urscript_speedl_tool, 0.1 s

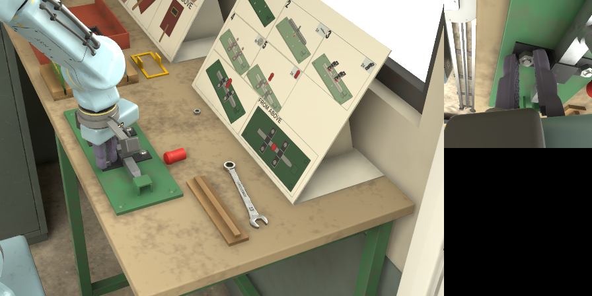R -193 720 924, 0 100 1, 59 -1 81, 15. Camera 1667, 1 60 80, 100 -2 0

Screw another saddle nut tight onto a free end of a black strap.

speedl(in_tool([0.002, 0.009, 0.001, 0.00, 0.00, 0.05]), a=5)
rq_move(255)
